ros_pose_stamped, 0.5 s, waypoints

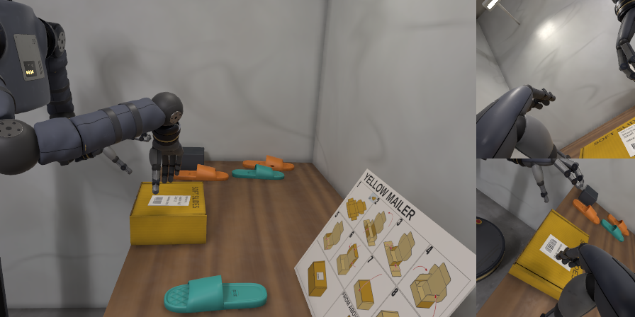R 469 -153 184, -6 -10 -99, -5 99 -10, 96, tips 15 -12 123, 21 105 124, 3 107 126, -12 106 122, -28 104 102. L 372 84 191, 88 1 -47, -47 -1 -88, 96, tips 15 12 123, 21 -106 124, 4 -106 126, -13 -106 122, -28 -103 103. Base. Camera 607 -1104 529, 6 96 -28, 100 -5 4
right_pose: {position: {x: 0.4687, y: -0.1531, z: 0.1843}, orientation: {x: 0.022, y: -0.998, z: 0.052, w: 0.033}}
right_gripper: {position: 0.0960}
right_thumb: {thumb_x: 0.0151, thumb_y: -0.0122, thumb_z: 0.1228}
right_index: {index_x: 0.0210, index_y: 0.1055, index_z: 0.1242}
right_middle: {middle_x: 0.0035, middle_y: 0.1065, middle_z: 0.1257}
right_ring: {ring_x: -0.0125, ring_y: 0.1065, ring_z: 0.1219}
right_little: {little_x: -0.0279, little_y: 0.1044, little_z: 0.1022}
left_pose: {position: {x: 0.3721, y: 0.0840, z: 0.1912}, orientation: {x: -0.610, y: 0.603, z: -0.361, w: 0.366}}
left_gripper: {position: 0.0960}
left_thumb: {thumb_x: 0.0147, thumb_y: 0.0123, thumb_z: 0.1227}
left_index: {index_x: 0.0211, index_y: -0.1055, index_z: 0.1241}
left_middle: {middle_x: 0.0040, middle_y: -0.1064, middle_z: 0.1257}
left_ring: {ring_x: -0.0126, ring_y: -0.1062, ring_z: 0.1219}
left_little: {little_x: -0.0275, little_y: -0.1033, little_z: 0.1028}
base: {forward: 0.0000, left: 0.0000, turn_left: 0.000}

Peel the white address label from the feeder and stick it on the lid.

right_pose: {position: {x: 0.4730, y: -0.1711, z: 0.1922}, orientation: {x: 0.023, y: -0.998, z: 0.053, w: 0.034}}
right_thumb: {thumb_x: 0.0152, thumb_y: -0.0121, thumb_z: 0.1225}
right_index: {index_x: 0.0210, index_y: 0.1057, index_z: 0.1242}
right_middle: {middle_x: 0.0045, middle_y: 0.1066, middle_z: 0.1257}
right_ring: {ring_x: -0.0124, ring_y: 0.1067, ring_z: 0.1218}
right_little: {little_x: -0.0278, little_y: 0.1038, little_z: 0.1026}
left_pose: {position: {x: 0.3723, y: 0.0844, z: 0.1908}, orientation: {x: -0.610, y: 0.603, z: -0.361, w: 0.366}}
left_thumb: {thumb_x: 0.0149, thumb_y: 0.0117, thumb_z: 0.1231}
left_middle: {middle_x: 0.0041, middle_y: -0.1066, middle_z: 0.1256}
left_ring: {ring_x: -0.0126, ring_y: -0.1064, ring_z: 0.1218}
left_little: {little_x: -0.0282, little_y: -0.1045, little_z: 0.1019}
base: {forward: 0.0001, left: 0.0000, turn_left: 0.000}
